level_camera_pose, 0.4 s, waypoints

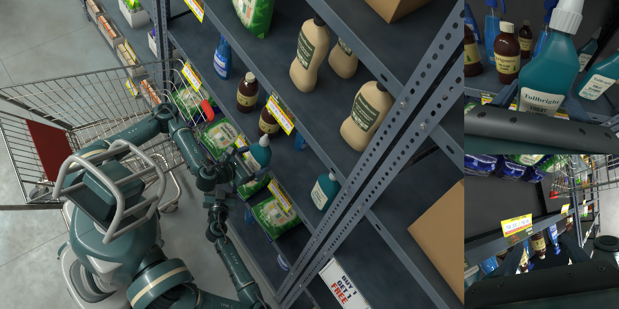R 76 1582 764, 10 9 99, -99 -1 10, 77. L 185 1445 767, 80 29 52, 55 -1 -84, 83. Base. Camera 2522, 6 88 47, 100 -7 0
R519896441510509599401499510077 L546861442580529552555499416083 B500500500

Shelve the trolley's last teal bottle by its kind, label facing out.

R519896441510509599400499510077 L556859433581527552554502416071
